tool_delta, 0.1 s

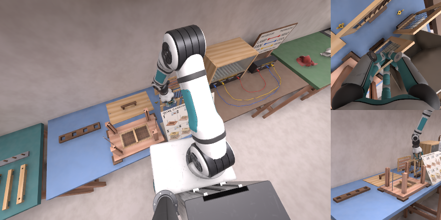R 37 813 538, 29 95 10, 40 -3 -91, 16, tips 0 -10 147, 10 -3 148, 10 16 147, -10 16 146, -9 -2 149. Base. Camera 1004, 0 87 50, 100 0 0

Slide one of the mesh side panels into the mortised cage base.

R510501454500500500485t500504498i495502497m498495498r502494498l507504496 B500500500
